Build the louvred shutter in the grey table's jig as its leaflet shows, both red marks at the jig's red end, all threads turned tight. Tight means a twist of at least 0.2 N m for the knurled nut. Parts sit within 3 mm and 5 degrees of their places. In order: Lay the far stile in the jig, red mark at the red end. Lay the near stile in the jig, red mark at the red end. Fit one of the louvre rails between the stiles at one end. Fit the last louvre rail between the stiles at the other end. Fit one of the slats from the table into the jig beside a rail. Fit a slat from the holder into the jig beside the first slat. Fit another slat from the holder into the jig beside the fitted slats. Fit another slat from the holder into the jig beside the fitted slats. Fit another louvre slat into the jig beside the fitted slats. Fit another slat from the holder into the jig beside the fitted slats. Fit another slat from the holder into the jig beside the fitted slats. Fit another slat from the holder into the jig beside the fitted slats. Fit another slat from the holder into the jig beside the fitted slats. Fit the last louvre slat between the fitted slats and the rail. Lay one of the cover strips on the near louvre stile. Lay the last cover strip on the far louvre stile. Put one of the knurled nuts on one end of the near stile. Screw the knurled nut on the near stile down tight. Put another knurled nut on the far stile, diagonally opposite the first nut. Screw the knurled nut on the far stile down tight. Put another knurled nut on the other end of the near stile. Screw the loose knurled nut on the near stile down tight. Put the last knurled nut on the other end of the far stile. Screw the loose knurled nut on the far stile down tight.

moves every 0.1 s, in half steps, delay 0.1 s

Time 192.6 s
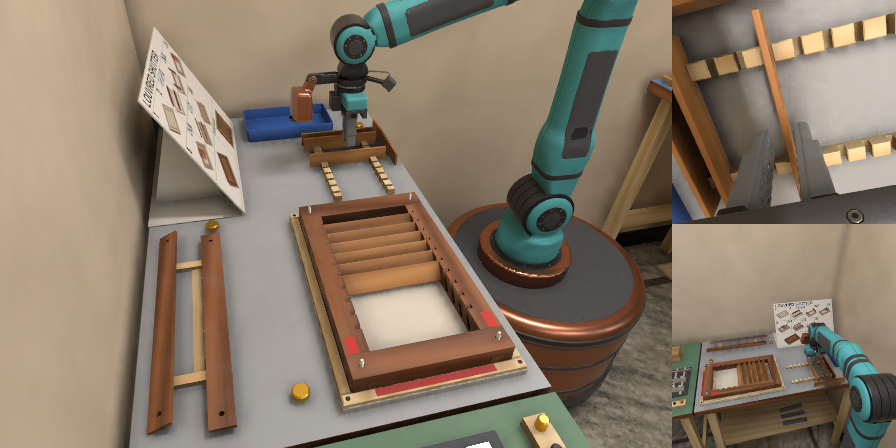C538 R511640501500600500525500403018

R501506502
R501514502
R503522501
R502526499
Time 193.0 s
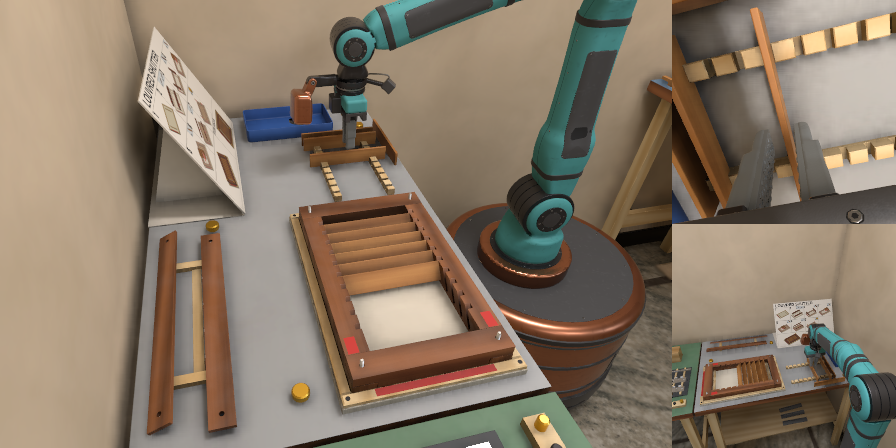C538 R511642501500600500525500403018

R502524499
R500520500
R503512501
hold
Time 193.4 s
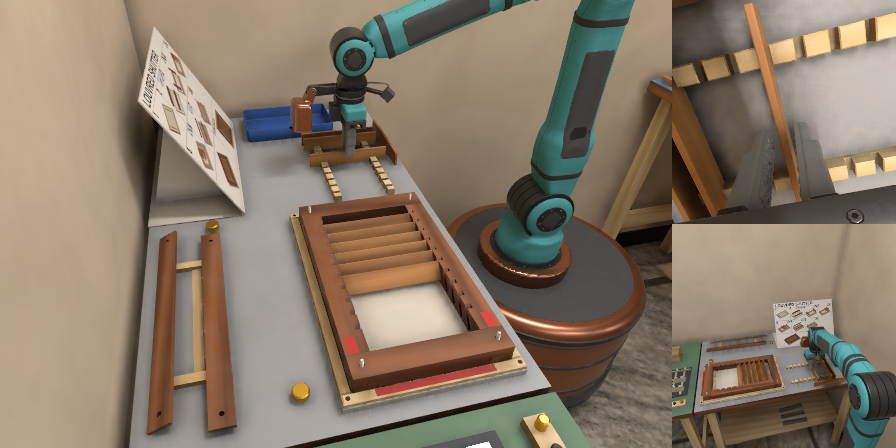C538 R511646501500600500525500403018

hold
R500496500500500500482
hold
hold
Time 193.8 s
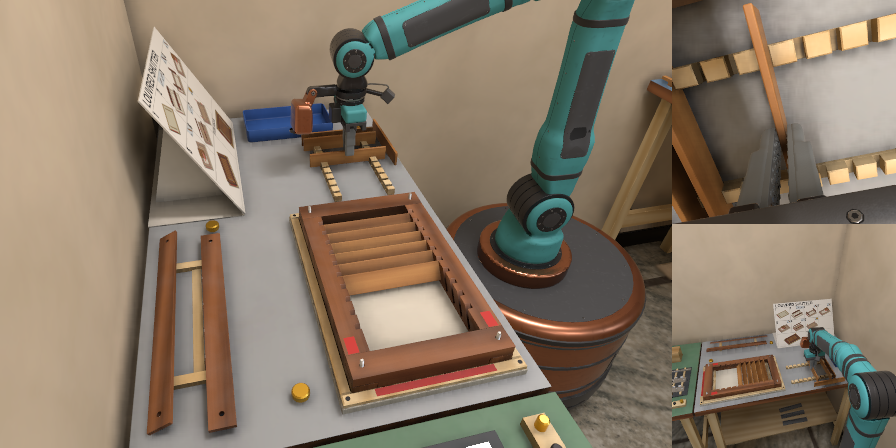C538 R511647501501600500525500403005

R503498501
R503496501
R503482498
R503466493498500501500
R507452474496500501500
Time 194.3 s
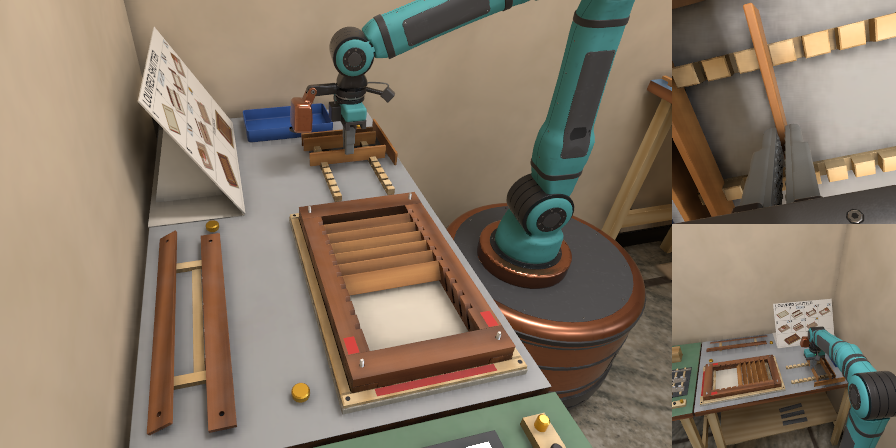C538 R511645501501600500525500403005

R512448446489500498500
R517454414482500495500
R520466390477500494500
R521474377474500493500
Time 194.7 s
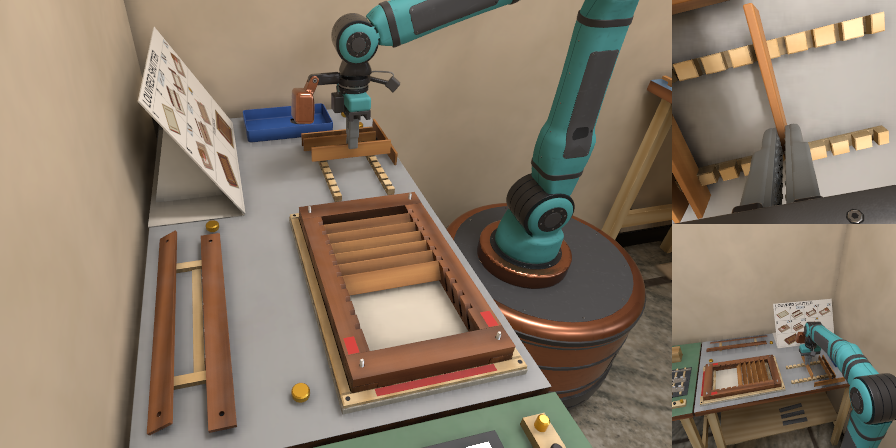C538 R513637489502600493525492403005

R522476372474500493500
R522478372474500493500
R523480373474500493500
R523484373474500493500
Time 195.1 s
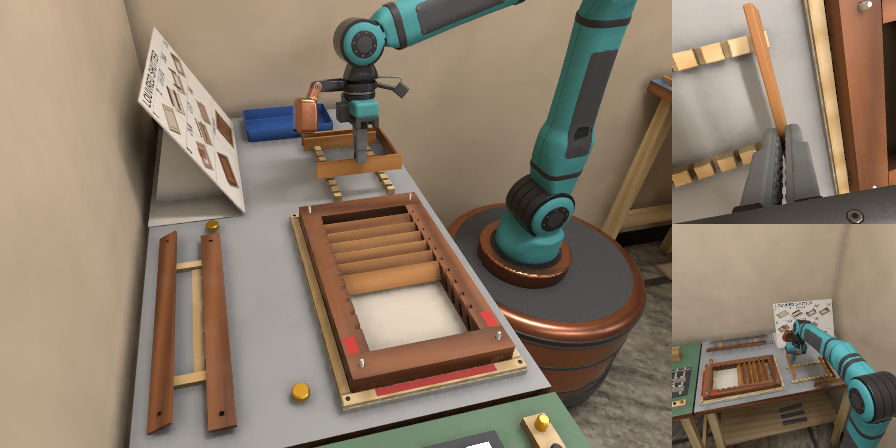C538 R517633466506597477524477406005

R523488373472500495500
R522494372472500495500
R524498371473500492500
R522502372473500492500
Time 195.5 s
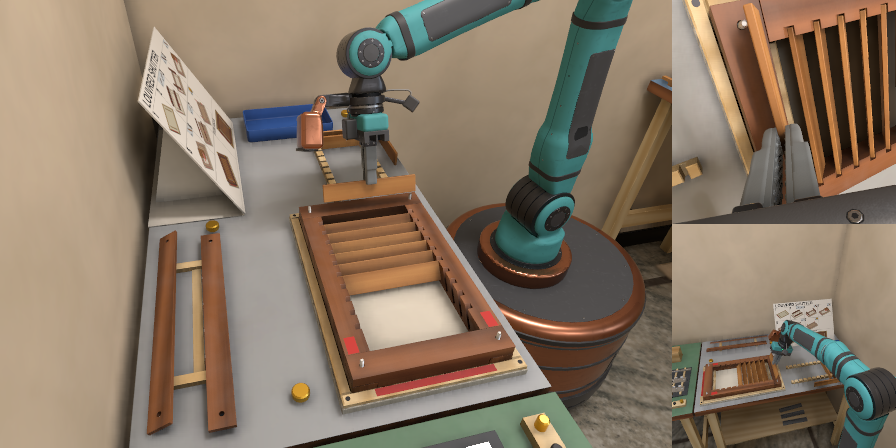C538 R521631442509592462523461411005

R523504373473500492500
R523506373472502495500
R523510376474502493500
R521510385475500495500
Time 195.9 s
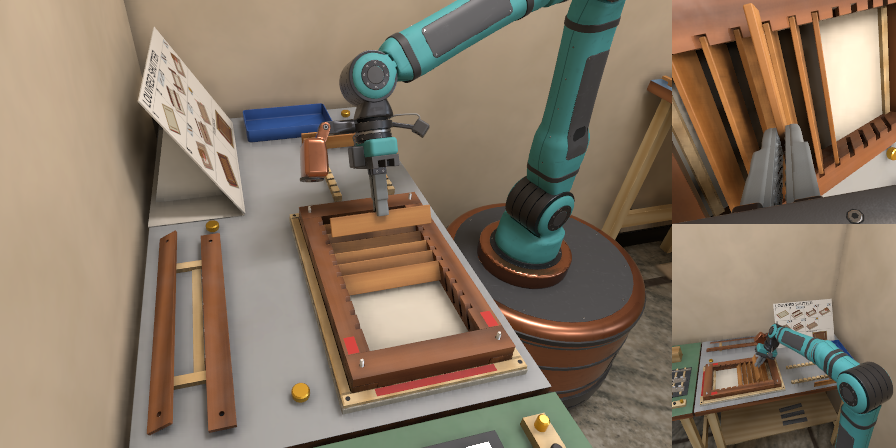C538 R525632418513584448521446418005

R518508398477500494500
R515512425
R511516452492502498500
R506514477
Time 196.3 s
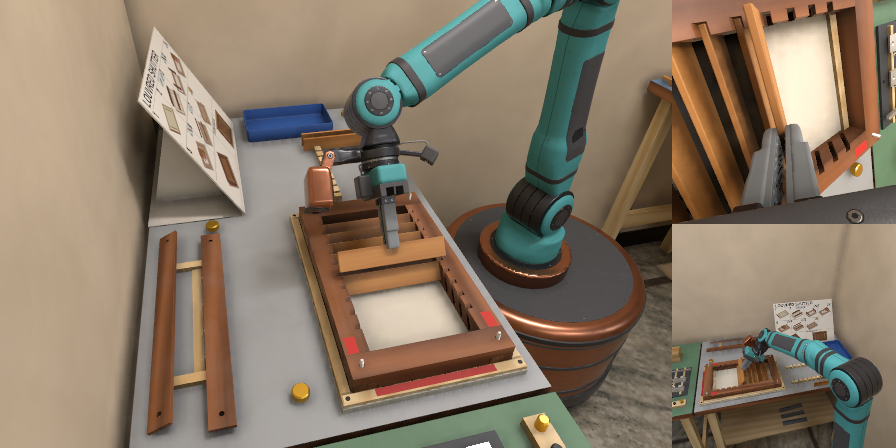C538 R528635400516577439519437425005

R503506493497500499500
hold
hold
hold
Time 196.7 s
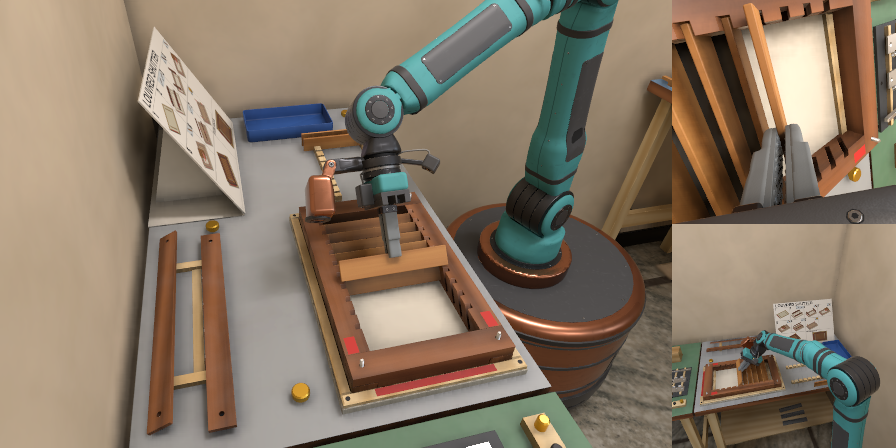C538 R529636398516576437519435426005

hold
hold
R501496504
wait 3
R501498502498502504500
R500498500496506505500
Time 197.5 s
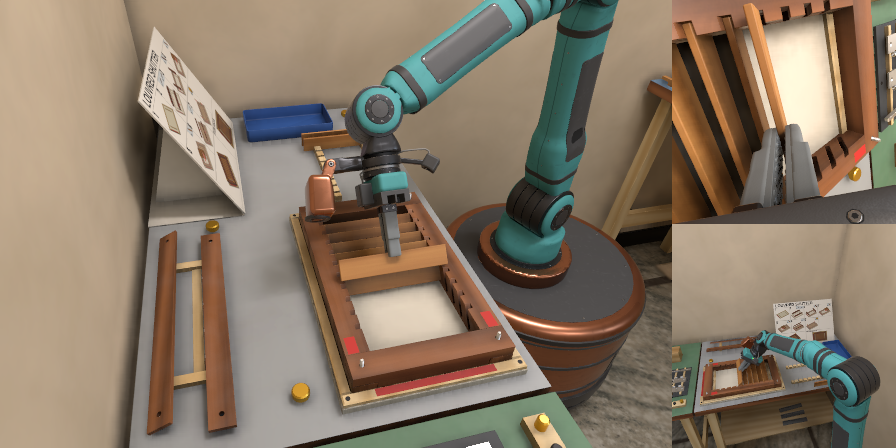C538 R528636398516576437519435426005

R502500499
R502502499
R503504498
R506502498
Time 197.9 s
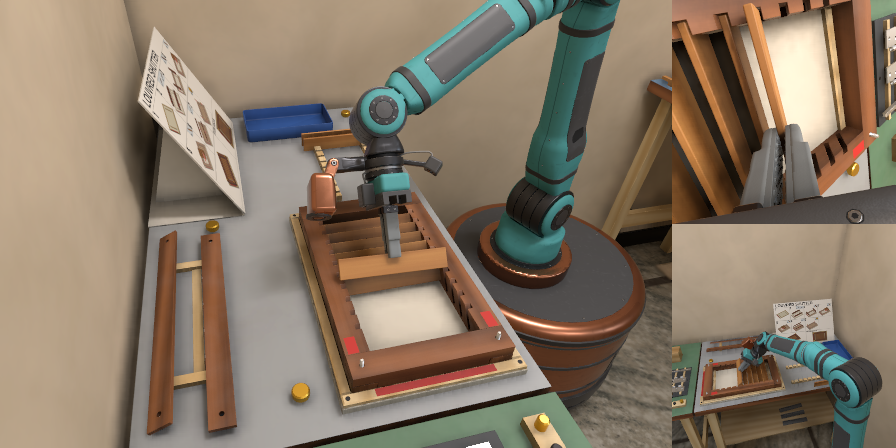C538 R528637398513576436519435427005

R506502498500498500500
R503504498501496497500
R502508492
R502512489501496497500
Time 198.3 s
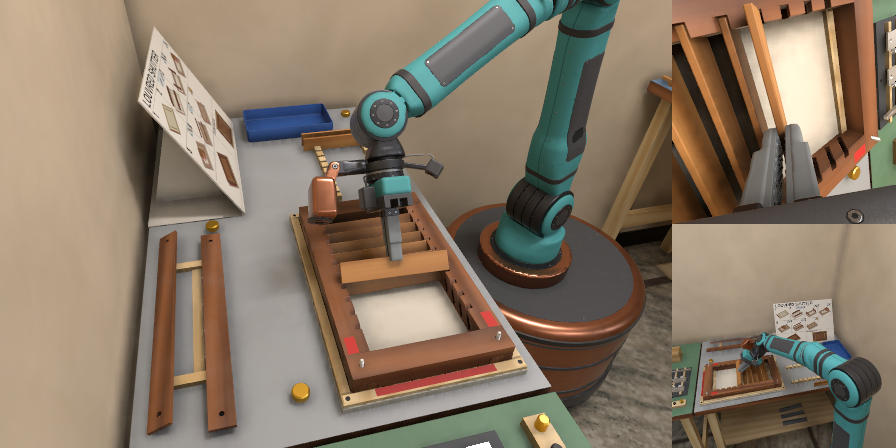C538 R529638397514576436519435427005

R503514486
R504516485
R504518485500500500500
R505516487
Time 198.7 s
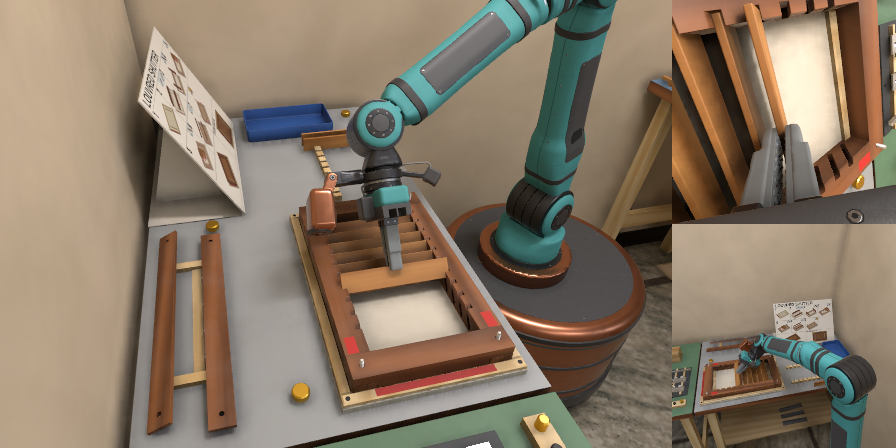C538 R529641395516576437519435427005

R505512489
R504510492
R504506495
R502504496
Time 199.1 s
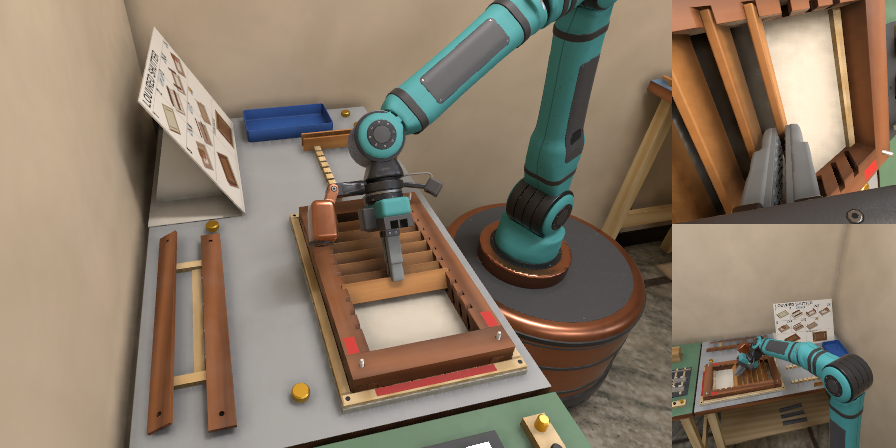C538 R530644392516576437519435427005

hold
hold
hold
R503498501500500500510
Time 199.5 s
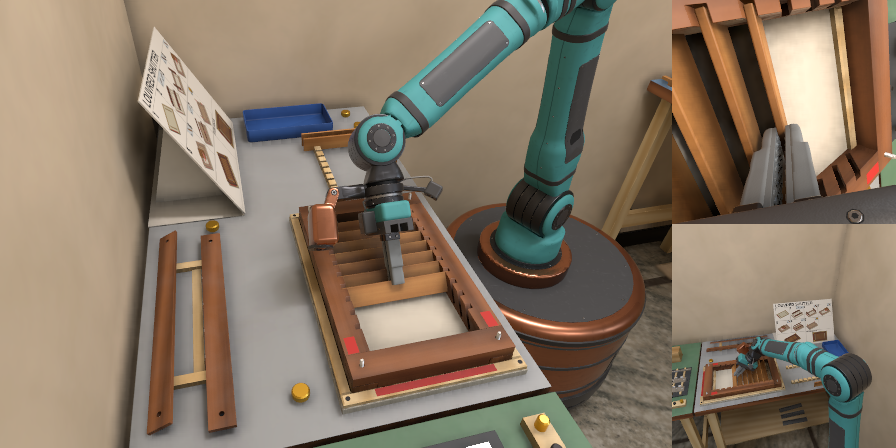C538 R530645391516576437519435427005

R503498501500500500505
hold
hold
R500490507
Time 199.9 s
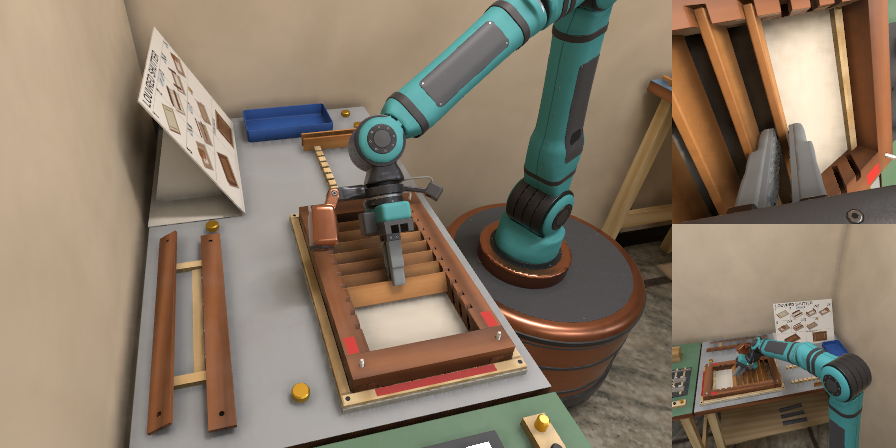C538 R530645391516576437519435427010

R498482516
R495466528
R492452542
R486450565503500501500
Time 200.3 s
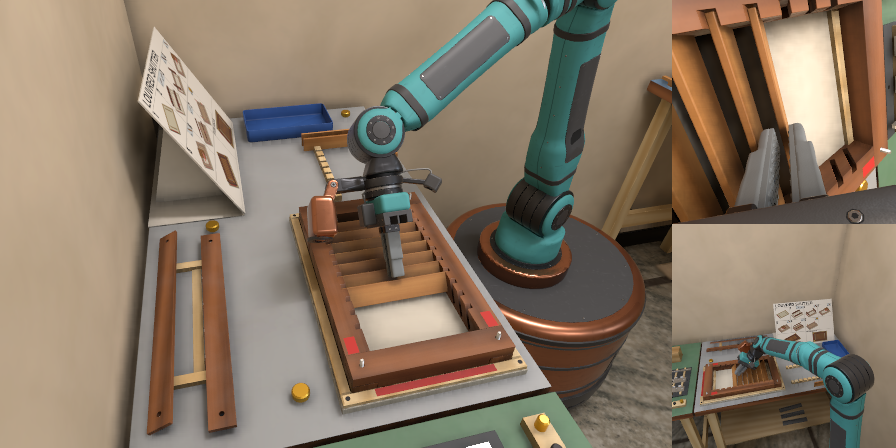C538 R529641394516576437519435427010

R481458590509500503500
R478474611515500504500
R479490623518500505500
R478500628521500505506
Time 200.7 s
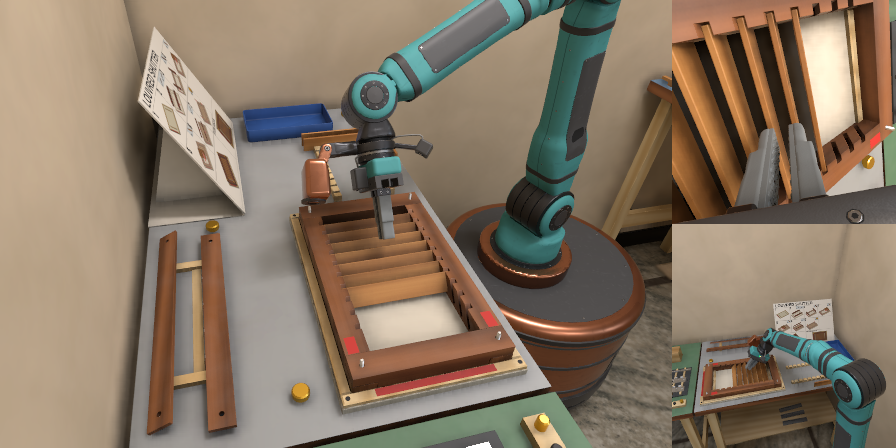C538 R526635411515580441520439423010

R479504630523500506500
R480504632523500506500
R478504633523500506500
R478506633523500506500
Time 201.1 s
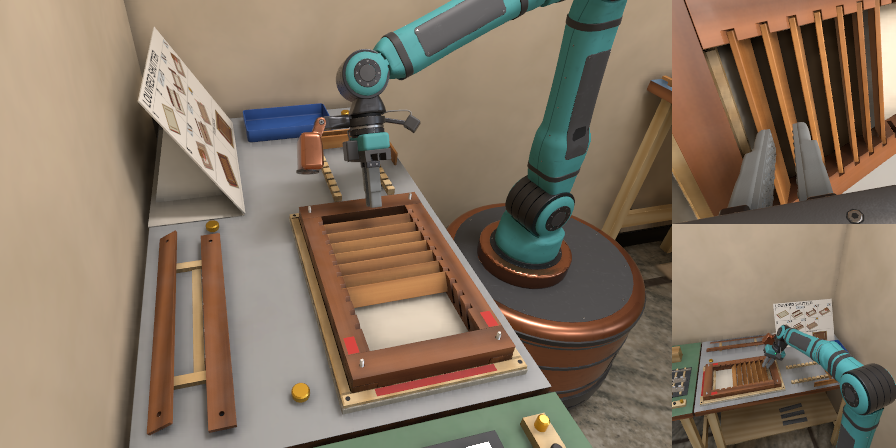C538 R522635435512587452521451416016

R477506631523500506500
R477504631523500506500
R477504631523498506500
R477504631525498505500
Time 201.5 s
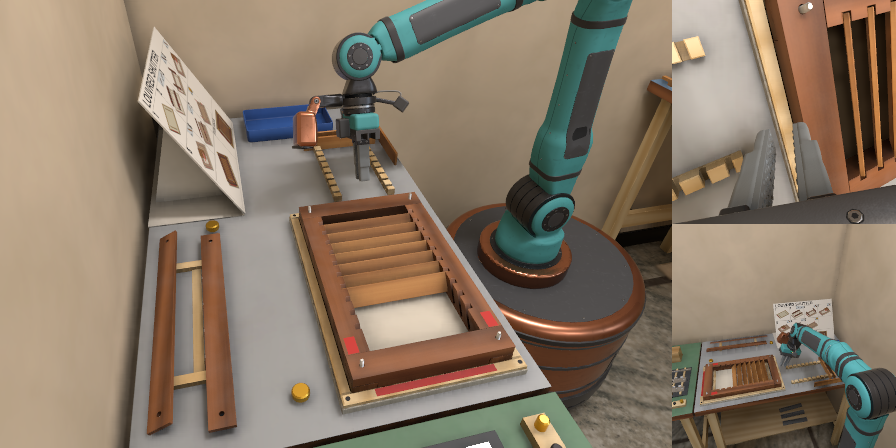C538 R517637460508593465523464410016

R477504631525500505500
R477504631523500506500
R478504633523500506500
R478502633523500506500
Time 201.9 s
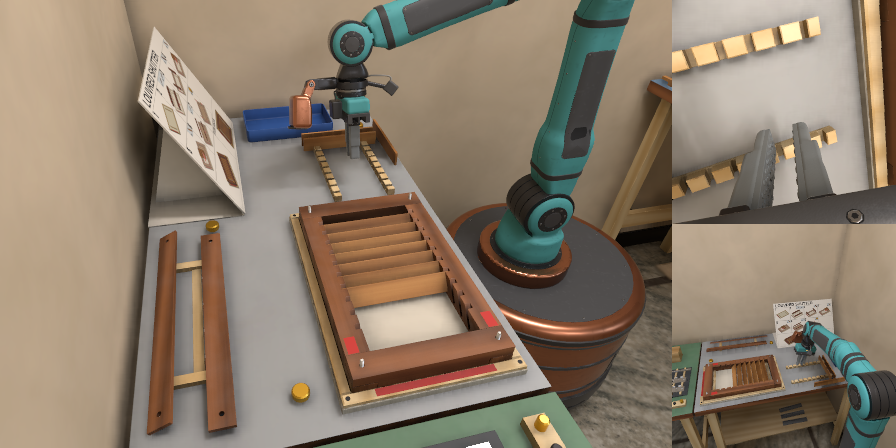C538 R513638484506597478524477406016

R477502631524500508500
R478502625523498506500
R482502616522498504500
R484504595519500504500
